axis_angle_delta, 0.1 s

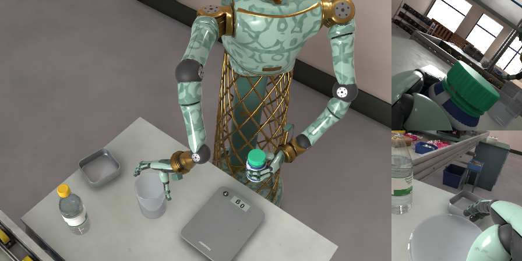R 426 -400 123, 36 -38 -85, -72 -69 0, 81, tips 13 -25 94, 18 102 96, 4 104 96. L 345 -94 72, -17 -98 -13, -98 17 -4, 37, tips 14 -16 103, 18 -68 104, 3 -64 104. Camera 1086 -331 1182, -63 6 -78, 10 99 -1

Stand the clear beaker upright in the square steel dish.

right position: 0.2 -0.2 -0.5; rotation: 0.14 -0.90 0.40 0.2; thumb: 0.0 0.8 0.5; index: 0.0 -0.6 0.3; middle: 0.0 -0.4 0.2
left position: 0.0 0.0 0.0; rotation: -0.77 -0.60 -0.22 0.1; gripper: 2.3; thumb: 0.3 -2.4 -0.6; index: -0.1 1.6 -0.1; middle: 0.0 0.5 -0.2
